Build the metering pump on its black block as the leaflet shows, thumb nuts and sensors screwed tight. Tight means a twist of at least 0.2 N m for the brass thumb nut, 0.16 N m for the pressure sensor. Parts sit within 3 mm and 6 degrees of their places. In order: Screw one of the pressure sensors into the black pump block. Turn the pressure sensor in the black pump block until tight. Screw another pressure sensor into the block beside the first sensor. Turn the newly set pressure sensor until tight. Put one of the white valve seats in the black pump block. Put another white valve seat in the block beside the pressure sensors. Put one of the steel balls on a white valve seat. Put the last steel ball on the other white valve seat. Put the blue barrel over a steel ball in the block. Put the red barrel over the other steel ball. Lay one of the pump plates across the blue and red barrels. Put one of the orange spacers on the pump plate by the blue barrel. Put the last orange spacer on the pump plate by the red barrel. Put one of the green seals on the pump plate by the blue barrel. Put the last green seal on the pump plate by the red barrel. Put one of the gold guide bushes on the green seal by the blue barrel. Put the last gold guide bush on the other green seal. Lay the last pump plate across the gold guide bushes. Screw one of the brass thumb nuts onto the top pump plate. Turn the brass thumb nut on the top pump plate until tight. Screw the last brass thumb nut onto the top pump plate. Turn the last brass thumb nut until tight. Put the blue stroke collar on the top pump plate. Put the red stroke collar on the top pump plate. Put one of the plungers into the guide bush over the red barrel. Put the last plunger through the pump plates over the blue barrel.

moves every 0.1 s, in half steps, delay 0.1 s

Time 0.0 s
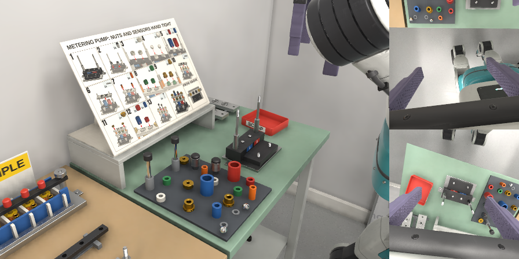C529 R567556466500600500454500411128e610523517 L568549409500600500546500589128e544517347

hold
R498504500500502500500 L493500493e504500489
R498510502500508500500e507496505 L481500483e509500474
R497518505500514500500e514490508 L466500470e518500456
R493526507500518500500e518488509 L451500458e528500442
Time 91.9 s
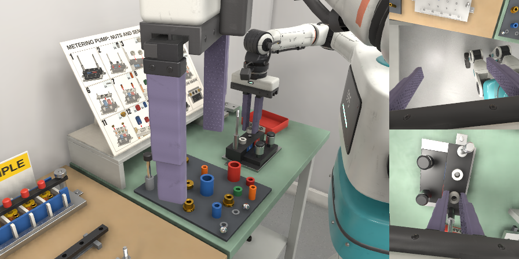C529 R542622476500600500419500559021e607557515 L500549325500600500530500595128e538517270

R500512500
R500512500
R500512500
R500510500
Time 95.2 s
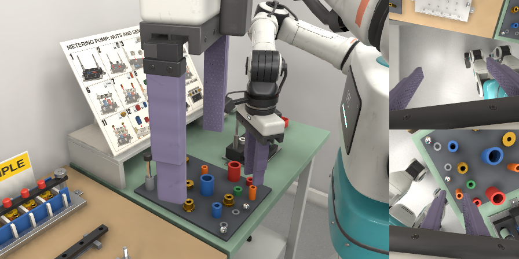C529 R532619407500600501472499596033e546543479 L500549325500600500530500595128e538517270

R489516484498504500500
R495510493
hold
hold
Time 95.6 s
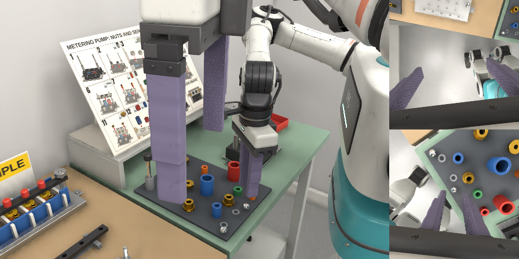C529 R530621404500600500475500597033e545544477 L500549325500600500530500595128e538517270

hold
R500512500
R502524498
R502532498
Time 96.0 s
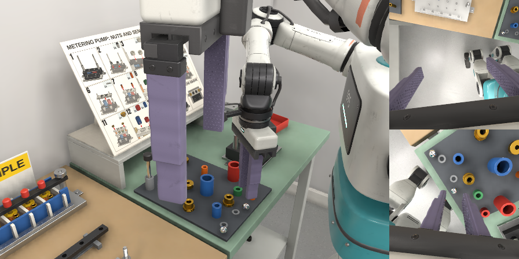C529 R530624403500600500475500597033e544545476 L500549325500600500530500595128e538517270

R500534500e495510497
R500532500
R500528500
R500522500
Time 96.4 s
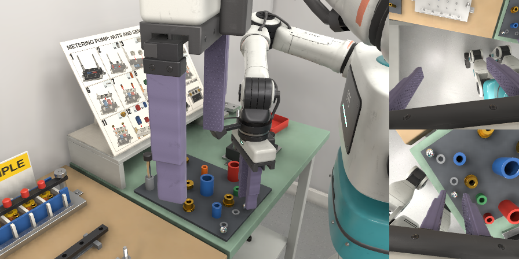C529 R530630403500600500475500597033e544547476 L500549325500600500530500595128e538517270

R500518500
R500514500
R500508500
R500504500
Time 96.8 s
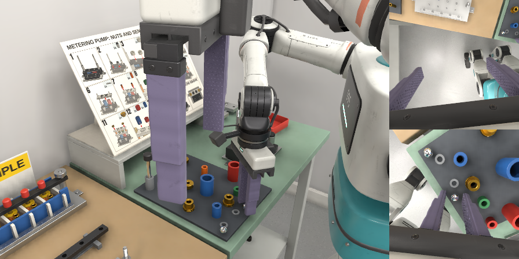C529 R530634403500600500475500597033e543550476 L500549325500600500530500595128e538517270

hold
hold
R500500500500500500467
hold
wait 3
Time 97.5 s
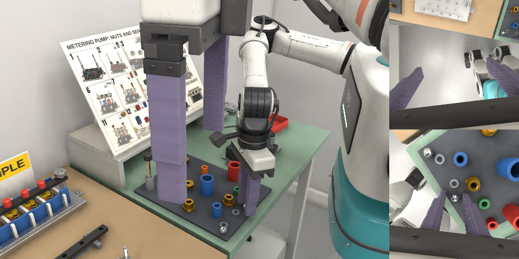C529 R530634403500600500474500597023e543550475 L500549325500600500530500595128e538517270

hold
hold
hold
R500484500
R500468502
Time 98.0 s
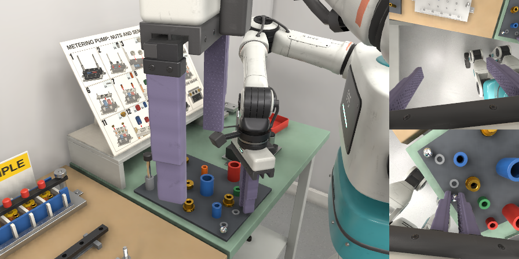C529 R530634403500600500474500597014e543549476 L500549325500600500530500595128e538517270

R508454511500498500500
R520446521500494500500
R536448540500488500500
R550458560500482500500
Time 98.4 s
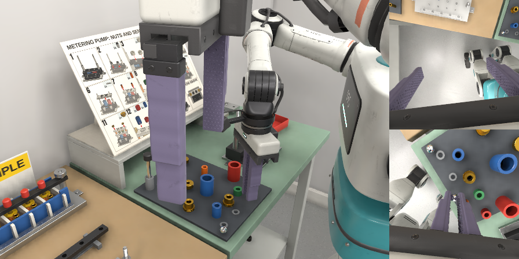C529 R534623407499600500471500596014e548544482 L500549325500600500530500595128e538517270

R553468573500476498500
R548474580502474498500
R537482587502474498500
R528486592502472498500e593510570
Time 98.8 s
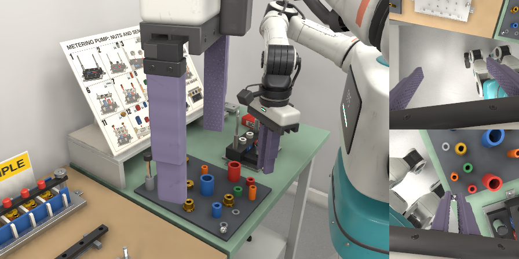C529 R545616423499600499454500589014e565544499 L500549325500600500530500595128e538517270

R514492595502470500500e597516563
R500496596502470500500e596524555
R486500596502472500500
R473502593502474500500
